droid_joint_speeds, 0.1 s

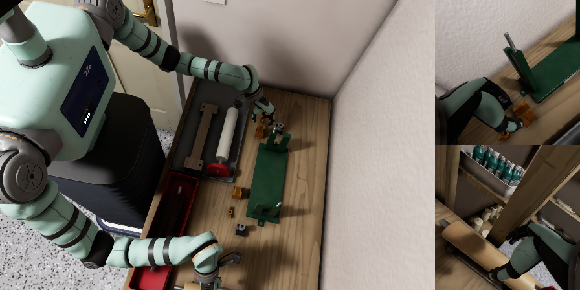R joints 19 18 -5 93 24 -124 141, 474 -373 871, 23 0 -97, 0 -100 0, 63, tips 12 2 104, 18 78 105, 4 77 105. L joints 21 21 -8 86 49 -74 33, 533 227 858, -1 -21 -98, -100 6 0, 28, tips 12 -11 104, 12 -67 105, 5 -36 62. Torso joints 335. Base. Camera 454 -355 1795, -7 44 -90, 98 19 2

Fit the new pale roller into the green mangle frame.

[0.01, 0.04, -0.06, -0.14, -0.05, 0.16, 0.01, 0.21, 0.000, 0.000, 0.000, 0.000, 0.000, 0.000, 0.000, 0.000, 0.000, 0.00, 0.00, 0.00, 0.00, 0.00, 0.00, 0.00, 0.65, 0.000, 0.000, 0.000, 0.000, 0.000, 0.000, 0.000, 0.000, 0.000, 0.000, 0.000, 0.000, 0.00]
